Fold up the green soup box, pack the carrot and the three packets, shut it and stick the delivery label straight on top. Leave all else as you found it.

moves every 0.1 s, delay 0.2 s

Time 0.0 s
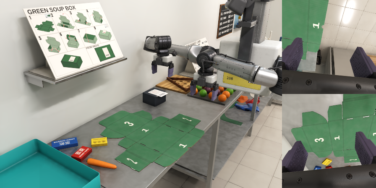C523 R532623610500600500581501441094e521598688 L575626537500600500580500440094e644593495

hold
R500499500 L500499500
R500496500e500496500 L500496500e500496500
R500491500e500491500 L500491500e500491500
R500486500e500486500 L500486500e500486500
R500483500e500482500 L500483500e500482500
R500479500e500479500 L500479500e500479500
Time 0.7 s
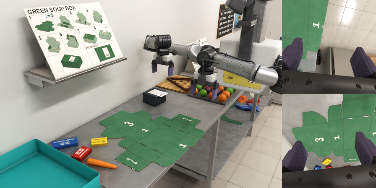C523 R532621610500600500581501441094e521594688 L575623537500600500580500440094e644589495

R500476500e500477499 L500475500e500477500
R500473500e500476499 L500473500e500476501
R500477500e500479499 L500478500e500479501
R500483500e500484500 L500484500e500484500
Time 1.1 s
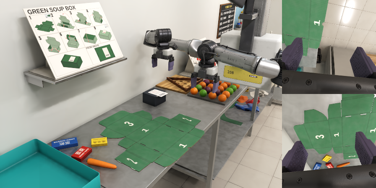C523 R532611610500600500581500441094e520585688 L575613537500600500580500440094e644579495

R500485500e500485500 L500485500e500484499
R500482500e500482500 L500481500e500481500
R500481500e500481500 L500481500e500481500
R500481500e500481500 L500481500e500482500
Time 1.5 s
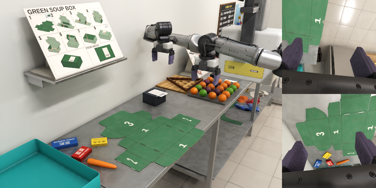C523 R532603610500600500581500441094e520577688 L575606537500600500580500440094e644572495

R500482500e500481500 L500482500e500482500
R500483500e500482500 L500483500e500482500
R500482500e500482500 L500482500e500481500
R500481500e500482500 L500481500e500481500
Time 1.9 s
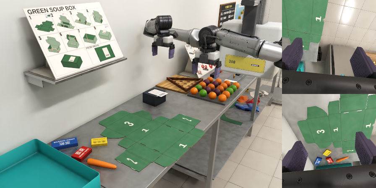C523 R532595610500600500581501441094e520569688 L575598537500600500580500440094e644564495

R500480500e500481500 L500481500e500481500
R500481500e500481500 L500481500e500481500
R500482500e500481500 L500482500e500482500
R500483500e500482500 L500482500e500482500
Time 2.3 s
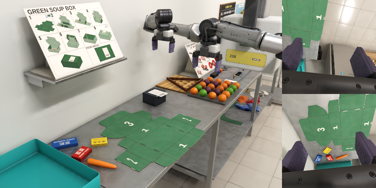C523 R532587610500600500581501441094e520561688 L575590537500600500580500440094e644556495

R500482500e500482500 L500482500e500482500
R500481500e500481500 L500481500e500481500
R500481500e500481500 L500481500e500481500
R500482500e500481500 L500481500e500481500
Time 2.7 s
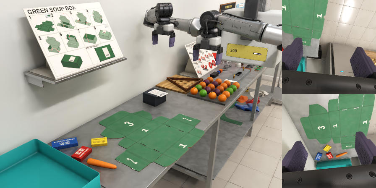C523 R532579610500600500581501441094e520554688 L575582537500600500580500440094e644548495

R500481500e500481500 L500481500e500481500
R500481500e500481500 L500482500e500482500
R500481500e500482500 L500482500e500482500
R500483500e500483500 L500483500e500483500
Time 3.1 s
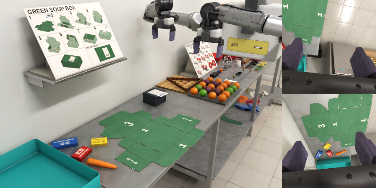C523 R532571610500600500581501441094e520545688 L575574537500600500580500440094e644540495

R500483500e500483500 L500483500e500482500
R500483500e500482500 L500482500e500482500
R500481500e500481500 L500481500e500481500
R500482500e500481500 L500482500e500482500
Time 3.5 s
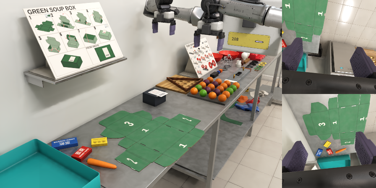C523 R532564610500600500581501441094e520538688 L575566537500600500580500440094e644533495

R500482500e500482500 L500482500e500482500
R500484500e500483501 L500484500e500483500
R500488500e500485501 L500488500e500485499
R500493500e500490501 L500493500
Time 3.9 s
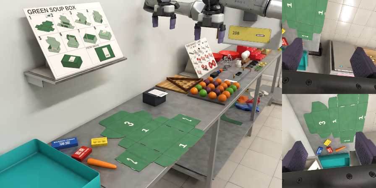C523 R532555610500600500581501441094e520530688 L575558537500600500580500440094e644525495

hold
hold
hold
hold
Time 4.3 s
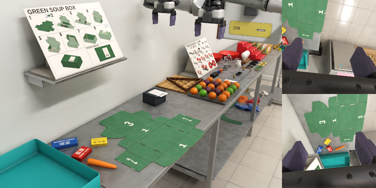C523 R532554610500600500581500441094e520528688 L575556537500600500580500440094e644523495

hold
hold
L500501500
L500503499
L500508497501501501500e502511497
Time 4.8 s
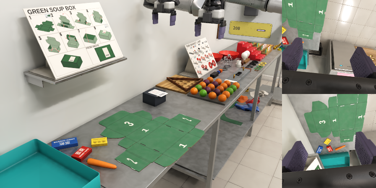C523 R532554610500600500581501441094e520528688 L575556537500600500580500440094e644523495

L500512494502501502500e504517495
L500516493503501502500e507523493
L500520491503501502500e506527494
Re500500501 L501525490504500503500e509533493
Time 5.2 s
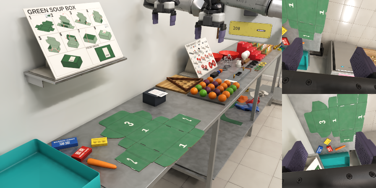C523 R532554610500600500581501441094e520528688 L575561535498600503579503439094e645529493

L502529489504500503500e512536493
L503532487504500503500e515542494
L505536487504500503500e516545496
L507540486503500504500e519547498
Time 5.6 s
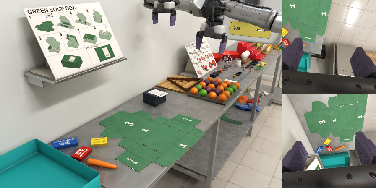C523 R532553610500600500581501441094e520528688 L575573530494599508579510439094e650544491

L510544486503499504500e522548500
L512546486503498503500e526548502
L516549487502498502500e528550506
L519551487501498502500e532551509
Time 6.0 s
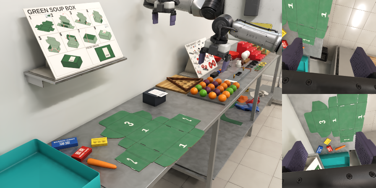C523 R532553610500600500581501441094e520528688 L580594523488598513579518442094e659565491

L523553488501497502500e535549512
L527553489500497501500e537546514
L530553491499497500500e538543517
L533552492499497499500e539540519
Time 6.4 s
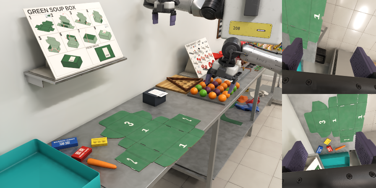C523 R532553610500600500581500441094e520528688 L589613519485598514581520444094e674585496

L536550493498497498500e540535521
L538548495497497498500e540531522
L539545498497498497500e539526523
L540542499496498496500e538522523
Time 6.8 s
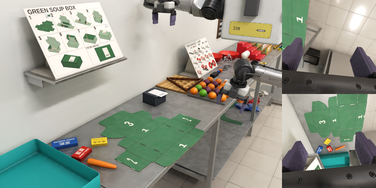C523 R532553610500600500581500441094e520528688 L604635516487599511583517447094e691601504

L540537499496498496500e536518522
L539533500496499496500e534515520
L536529501497500496500e530512519
L532524502497500496500e526509517
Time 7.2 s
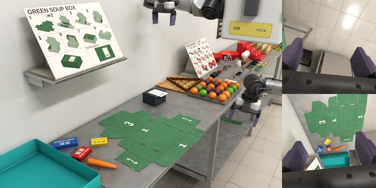C523 R532554610500600500581500441094e520528688 L623652516493600505585508449094e706609514

L529520502497500496500e523506515
L525516502497500497500e519504512
L520512502498500497500e515503510
L515509501e511502507
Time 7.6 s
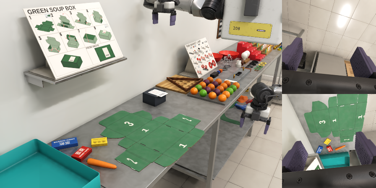C523 R532553610500600500581500441094e520528688 L634661517498600501586502448094e716612521

L509505501499500499500e506501505
hold
hold
hold
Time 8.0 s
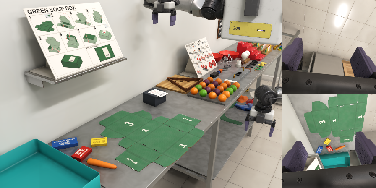C523 R532553610500600500581501441094e520528688 L638662518500600500586500448094e719612523

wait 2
R499500500
R498502498501499501500
R497504496502498501500
R496506495502497502500
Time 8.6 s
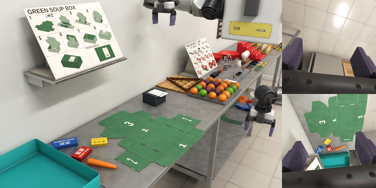C523 R532554610499600501581501441094e520527688 L638662518500600500586500448094e719612523

R494508493503497503500
R494510491504496503500
R493512489505494504500
R492515488505493504500e492495482
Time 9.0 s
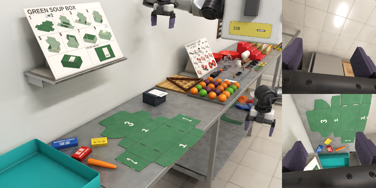C523 R530558606495600506584508447094e519525684 L638662518500600500586500448094e719612523

R492518486505492504500
R493522484506490504500
R493524482506488505500e490497473
R495528480506487504500e490500469
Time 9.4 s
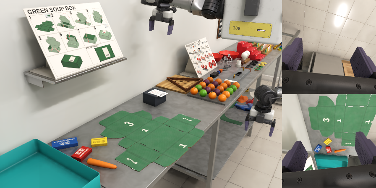C523 R527565601488599512589516457094e515522675 L638662518500600500586500448094e719612523

R497532479506486504500e490503466
R499535478507484503500e489509465
R503539477506483502500e490514463
R507543476506482502500e491517462
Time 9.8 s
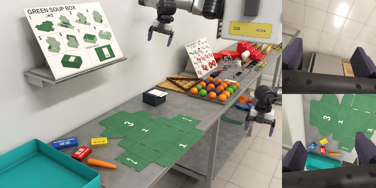C523 R525578592480596519595524479094e511523661 L638662518500600500586500448094e719612523

R511546476505481501500e494522459
R517549477505480499500e495526461
R522551479504480498500e498532462 Le500499501
R527553480503479497500e501535464
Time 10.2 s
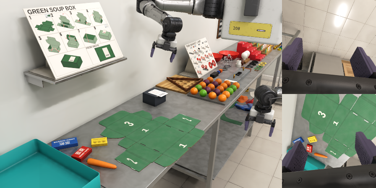C523 R530598582473594520596526508094e508532644 L638662518500600500586500448094e719612523

R532554482503479496500e504541466
R536553485502480495500e507543470
R541552487501480494500e510544473
R545550490500481493500e514546476 L500500500
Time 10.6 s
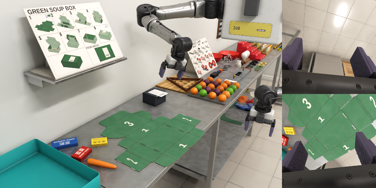C523 R543620574473595516591519537094e510549629 L638662518500600500586500448094e719613523

R548547493500482493500e516547481
R550544495499483493500e519546483
R551540497498484492500e520543487
R551535499498486492500e522541490
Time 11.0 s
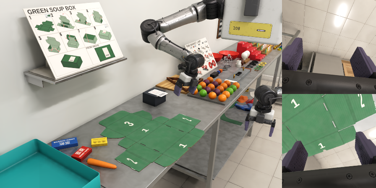C523 R563641571479597510579511561094e517569620 L638662518500600500586500448094e719612523

R549530501498487492500e522538493
R547526502498488492500e522535495
R544522503498490493500e521531497
R540518503498492494500e520527499
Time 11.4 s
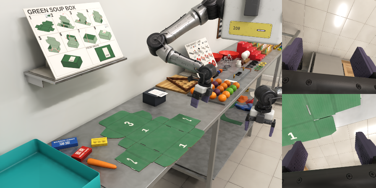C523 R584654572489599505566504575094e526585616 L638663518500600500586500448094e719613523

R535515503498493494500e518523500
R529511503498494495500e515519501
R523508502498496496500e512515501
R517505501499497497500e509510501
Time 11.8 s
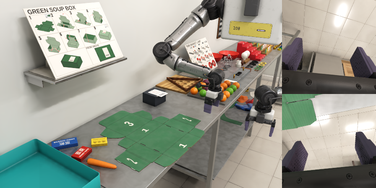C523 R600661573497600501558501582094e534595616 L638662518500600500586500448094e719613523

R510503501
R504502501
hold
hold
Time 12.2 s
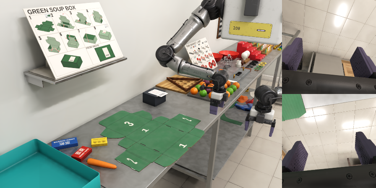C523 R605662574500600500556500583094e537599616 L638662517500600500586500448094e719612523

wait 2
B502500496
B505500489
B508500482
B512500476
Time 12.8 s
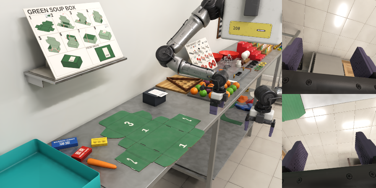C523 R604662574500600500557500582094e537599617 L636663517500600500585500447094e718612521

B515501469
B519501463
B522501457
B526503451
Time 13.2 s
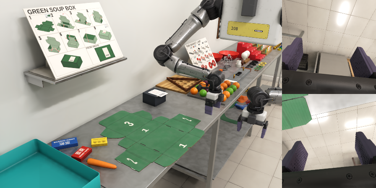C523 R597662573500600500564500577094e534599622 L624662514500600500580500440094e706612511

B529504445
B533505440
B536508435
B540511431
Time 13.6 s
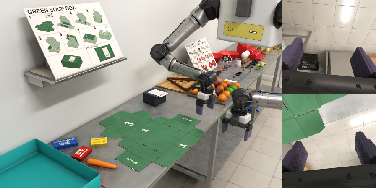C523 R584662573500600500575500566094e530599631 L602663510500600500570500428094e682612494

B543514427
B545517424
B546520421
B547524418
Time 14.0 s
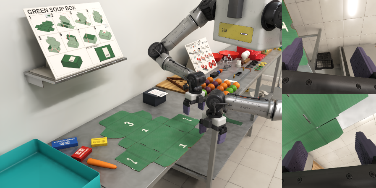C523 R567662570500600500589500546094e528598639 L569662505500600500550500414094e648612473

B548528415
B547532414
B546536413
B544539413
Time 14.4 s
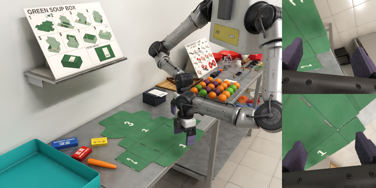C523 R553662568500600500597500525094e531598645 L541662504500600500530500405094e606612454

B541541413
B538543414
B535545415
B530546416
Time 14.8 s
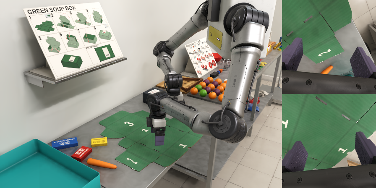C523 R541662565500600500600500500094e539598645 L513662506500600500505500400094e563612441

B526545419
B523544421
B518542425
B514540428
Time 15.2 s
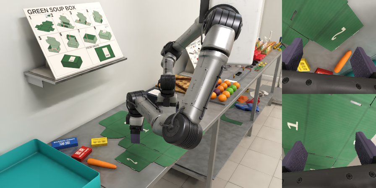C523 R534662561500600500597500476094e551599639 L493663511500600500481500402094e526612436

B512538433
B509535437
B506531442
B504528447
